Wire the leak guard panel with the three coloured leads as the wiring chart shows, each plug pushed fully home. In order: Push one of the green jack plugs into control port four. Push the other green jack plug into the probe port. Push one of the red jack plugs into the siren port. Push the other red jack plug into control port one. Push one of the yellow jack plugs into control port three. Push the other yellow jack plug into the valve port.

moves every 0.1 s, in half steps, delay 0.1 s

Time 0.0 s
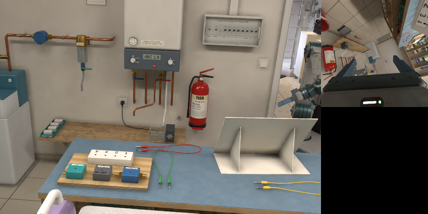C521 R673663696418555518463474411110e738598765

hold
B503500497
B513500490
B525500478
B537499468
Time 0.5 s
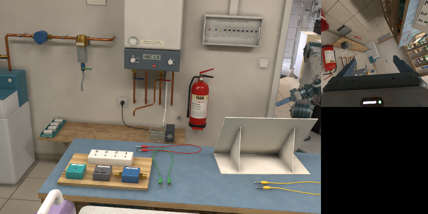C521 R667663696419554520461474412110e734598763

B547498459
B555498453
R496500502 B560497450
R499500501 B563497447
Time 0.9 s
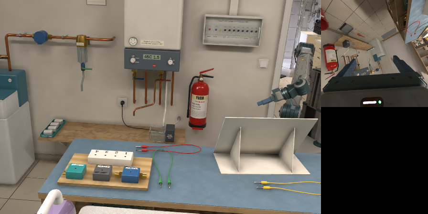C521 R639663697422554531449474418110e715598755

B563497447
B561497450
B556497453
B549498460
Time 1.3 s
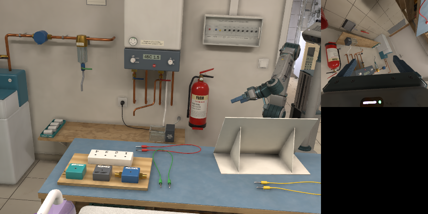C521 R607663704428555543436474427110e691598749

B540498468
B529499477
B517499488
B508500497
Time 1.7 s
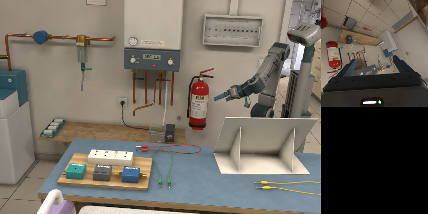C521 R592663709432555549431474432110e679598747

B511500499
B523500497
B538499495
R496502499 B549499494
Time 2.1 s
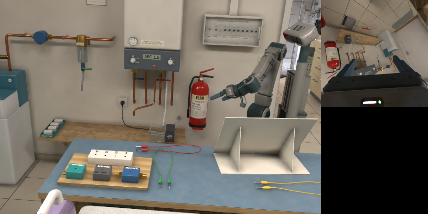C521 R583663709432554549431474433110e670598747

B556499495
B559499495
B558499494
B552500494
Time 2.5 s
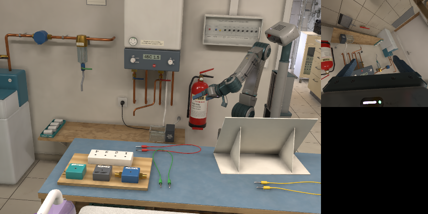C521 R557663709433555551429474434110e645598745

B543500496
B531500496
B517500497
hold
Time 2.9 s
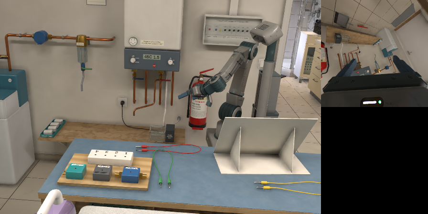C521 R542663710434555551428474435110e631598744

hold
hold
hold
hold
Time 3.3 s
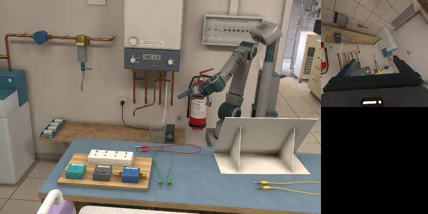C521 R543663709434554551429474435110e631598744

hold
B502500500
B509500500
B519500499
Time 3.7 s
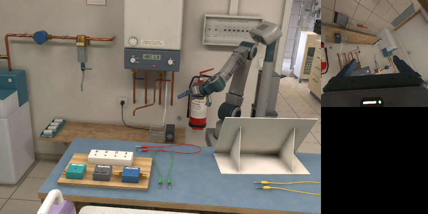C521 R542663710434554551428474435110e630598744

B529500497
B537500497
B545500496
B552500495
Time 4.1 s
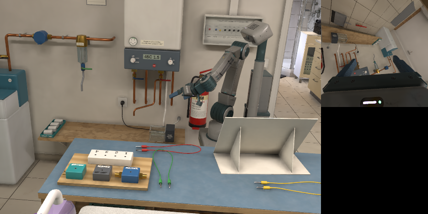C521 R526663710434554552428474436110e614598744

B558500493
B563500492
B566500491
B568499491
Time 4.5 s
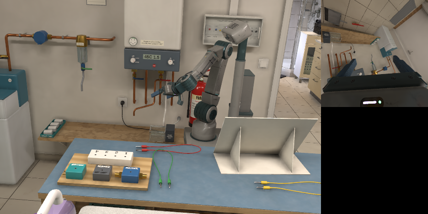C521 R498663712435554554426474438110e588598744

B568499491
B567500493
B565500494
B561500492
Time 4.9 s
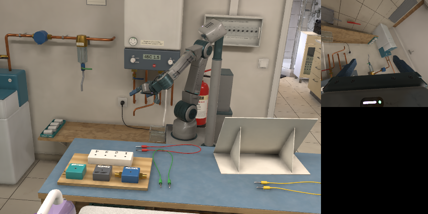C521 R468663714437554555425474439110e559598744

B555500492
B548500494
B541500495
B533500496
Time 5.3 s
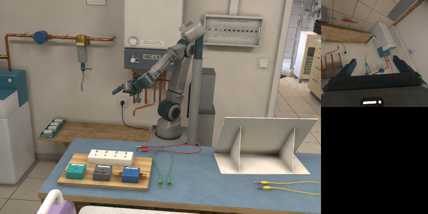C521 R446663717438555556424474441110e537598745

B524500497
B514500498
hold
hold
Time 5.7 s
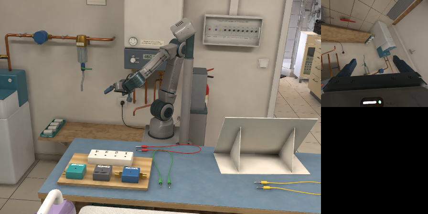C521 R439663718438555557423474441110e530598745

R500506489493506499460 B500500500
R497514475483514498460
R495522456472526498460
R498528441465536500460
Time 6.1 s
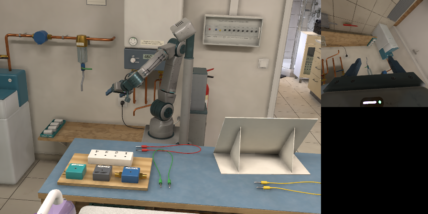C521 R439666713445562556417469454070e525597741

R499532425459542500460
R502534416456548500487
R506534412459554500500
R508534408460556501500
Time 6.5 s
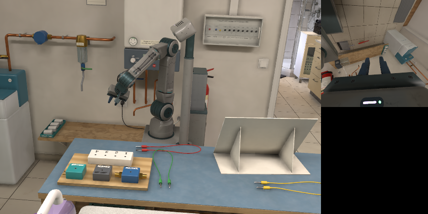C521 R440673695465579550408461497028e512595729

R510532405462558502500
R516528402463558501500
R517526398466560501500
R520526395466562501500
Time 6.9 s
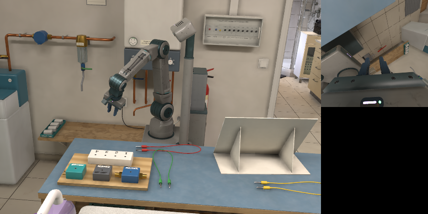C521 R443680673484591539419466547028e500596718

R524524393469564501500
R527522393470564499500
R531520392472566498500
R534518392474566498500
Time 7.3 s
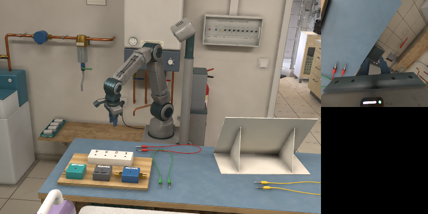C521 R449685650500598522452481586028e491599709

R537516392476568496500
R540514391474568495500
R544510393476568494500
R550508395479568491500
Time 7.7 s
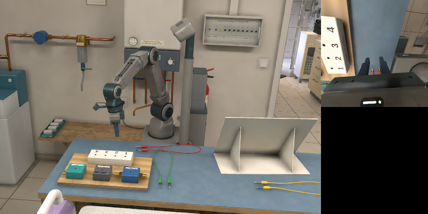C521 R458688626510599502501498600028e487602701

R553508398479568491500
R555504401478568488500
R560502405477568486500
R563502408478568485500
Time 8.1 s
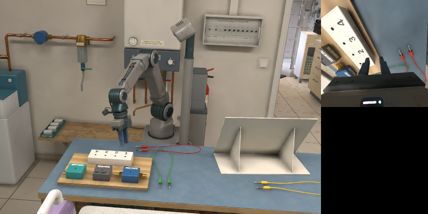C521 R470689604515597480551509586028e489604695

R567500415477566484500
R570498420475564482500
R576494429474562481500
R579492437473560479500
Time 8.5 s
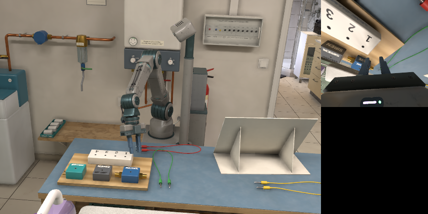C521 R486689587513590458586510549028e494604692

R582492448468556478500
R584490461464550480500
R576492475466540484500
R562494487470528488500
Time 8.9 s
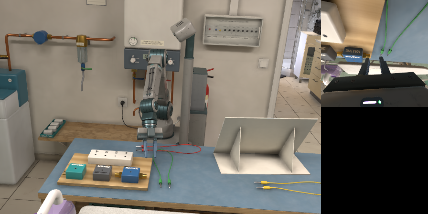C521 R503688578506575434599503512028e504602694

R541502495481516493500
R521506498489508497500
hold
hold
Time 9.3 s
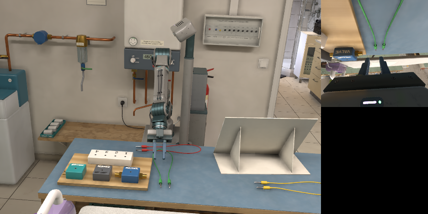C521 R509688577503568427600500504028e507602695

R500500500500500500500
hold
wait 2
R502514483
R505528463
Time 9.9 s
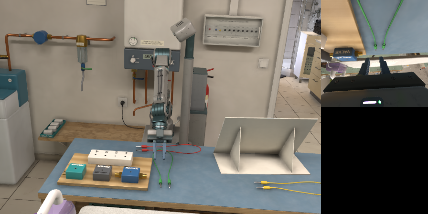C521 R509689576503568427600500504028e507602693

R507538452
R507540455
R506546459
R505550463501500501500
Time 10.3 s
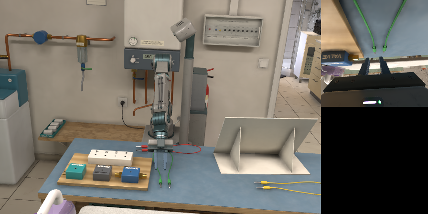C521 R511699566503568427600500504028e507608681

R504544476
R503534489
R500522497
R501512499
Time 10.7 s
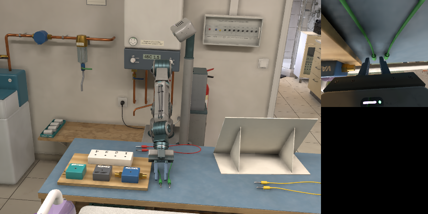C521 R511706562502569427600500504028e507612675

R501506501
hold
hold
R500500500
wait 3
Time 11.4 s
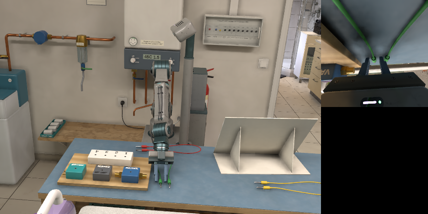C521 R511707562503569427600500504028e507613674

R500498500500500500472
hold
hold
hold
R504494504501496501500
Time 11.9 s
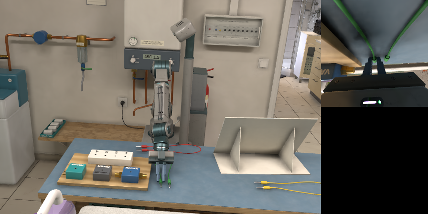C521 R511707562503569427600500504013e507613674

R512484508506490503500
R519478521511480505500
R525476535520468508500
R520476552524458512500e485482530
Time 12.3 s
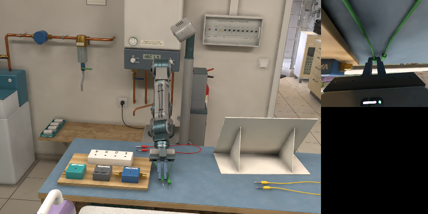C521 R514704565508573432599503515013e505610678

R509478566526448516500
R495476578526442516500
R475472584523438514500
R463470589517434514500
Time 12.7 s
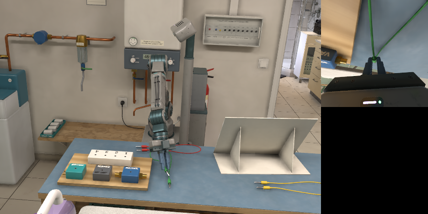C521 R515699580521586453584508553013e499606687

R454468592512432511500
R446468592504432507500
R440466589499434504500
R437466584493434502500
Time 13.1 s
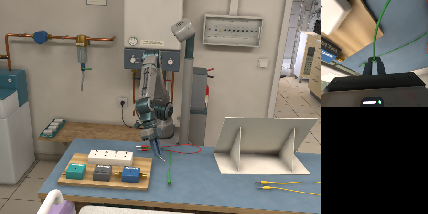C521 R504692599533590471548510587013e493602698

R433466580484434502500
R427466574476434502500
R425466570469434504500
R425468559462434508500
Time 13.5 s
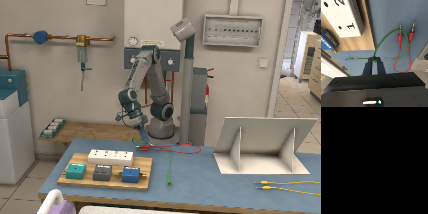C521 R489684616543587477501525597013e490600708

R423472546456436511500
R422476533454442517500
R423480520452446521500
R424484508450448527500
